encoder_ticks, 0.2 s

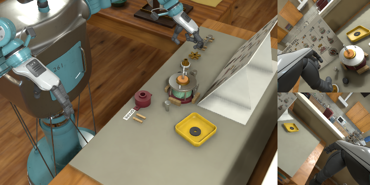R joints 141 69 -83 119 -85 98 -130, 433 -305 316, 0 0 -100, 100 0 0, 96, tips 15 -12 123, 21 106 124, 4 106 125. L joints 108 66 -79 119 69 -85 59, 524 297 167, 0 0 -100, -99 -12 0, 36, tips 15 -11 112, 15 -82 113, 6 -43 74. Torso joints 222. Base. Camera 993 -702 944, -42 60 -68, 83 55 -3
3653,2835,1109,3396,1085,3163,567,96,15,-12,123,21,106,124,4,106,125,3278,2796,1151,3405,2829,1084,2723,36,15,-11,112,15,-82,113,6,-43,74,222,0,0,2048

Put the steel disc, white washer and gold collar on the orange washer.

3652,2835,1108,3396,1084,3163,566,96,15,-12,123,21,106,124,4,106,125,3235,2910,1155,3429,2846,1166,2622,36,15,-11,113,16,-82,114,6,-43,74,222,0,0,2048
